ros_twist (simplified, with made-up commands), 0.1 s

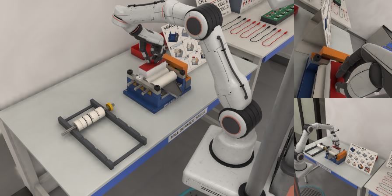R 568 -270 993, -3 -2 -100, -62 -78 3, 9, tips 22 51 176, 33 81 178, 9 82 178, -14 61 79, -31 59 72. Base. Camera -41 831 1762, 39 -67 -63, -87 -50 0

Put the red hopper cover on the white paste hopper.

twist: {linear: {x: -0.001, y: 0.001, z: -0.006}, angular: {x: 0.00, y: 0.00, z: 0.00}}
gripper: {position: 0.000}
thumb: {thumb_x: 0.010, thumb_y: -0.044, thumb_z: 0.015}
index: {index_x: 0.005, index_y: 0.036, index_z: 0.022}
middle: {middle_x: 0.001, middle_y: 0.025, middle_z: 0.014}
ring: {ring_x: 0.000, ring_y: 0.000, ring_z: 0.000}
little: {little_x: 0.000, little_y: 0.000, little_z: 0.000}
cmd_vel: {linear: {x: 0.000, y: 0.000}, angular: {z: 0.00}}
